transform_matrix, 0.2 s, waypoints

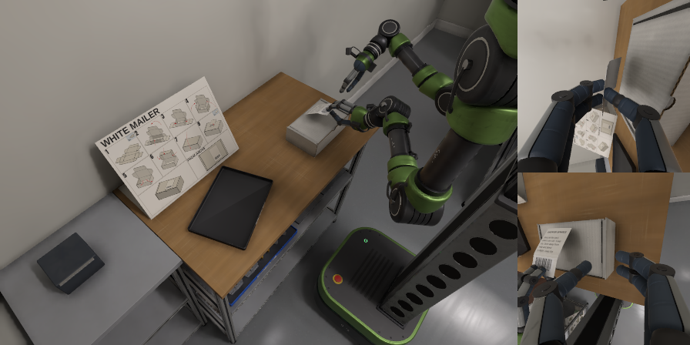R 511 -206 151, 22 38 -90, 10 -92 -37, 34, tips 0 -26 145, 12 25 147, -12 25 147. L 479 -62 150, 98 -1 -21, -21 0 -98, 0, tips 0 7 144, 12 -5 146, -12 -6 146. Base. Camera 95 791 929, 40 -46 -79, -75 -66 1
right matrix: 0.971 0.095 0.221 0.511 0.004 -0.924 0.383 -0.206 0.241 -0.371 -0.897 0.151; gripper: 0.034; thumb: 0.000 -0.026 0.145; index: 0.012 0.025 0.147; middle: -0.012 0.025 0.147
left matrix: -0.007 -0.208 0.978 0.479 -1.000 0.000 -0.007 -0.062 0.001 -0.978 -0.208 0.150; gripper: 0.000; thumb: 0.000 0.007 0.144; index: 0.012 -0.005 0.146; middle: -0.012 -0.006 0.146
base: 0.000 0.000 0.000

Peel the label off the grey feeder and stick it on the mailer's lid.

right matrix: 0.970 0.100 0.223 0.512 0.009 -0.927 0.376 -0.203 0.245 -0.362 -0.899 0.151; thumb: 0.000 -0.026 0.146; middle: -0.012 0.024 0.146
left matrix: -0.008 -0.208 0.978 0.480 -1.000 -0.002 -0.008 -0.058 0.004 -0.978 -0.208 0.150; thumb: 0.000 -0.003 0.139; index: 0.012 0.005 0.142; middle: -0.012 0.004 0.141
base: 0.000 0.001 0.000
